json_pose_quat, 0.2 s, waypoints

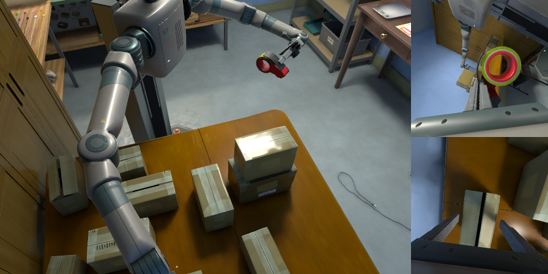R 516 -831 142, 0 0 -100, -63 78 0, 121. L 522 354 141, -20 -98 0, -56 11 -82, 3. Base. Camera 733 -946 1085, -29 57 -77, 91 41 -4
{"right": {"position": [0.516, -0.831, 0.142], "rotation": [0.000, -0.335, 0.942, 0.000], "gripper": 0.121}, "left": {"position": [0.522, 0.354, 0.141], "rotation": [0.275, 0.143, -0.694, 0.650], "gripper": 0.003}, "base": [0.000, 0.000, 0.000]}

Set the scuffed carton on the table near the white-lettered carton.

{"right": {"position": [0.515, -0.831, 0.115], "rotation": [0.001, -0.335, 0.942, -0.004]}, "left": {"position": [0.522, 0.354, 0.142], "rotation": [0.276, 0.143, -0.693, 0.651], "gripper": 0.000}, "base": [0.000, -0.001, 0.000]}
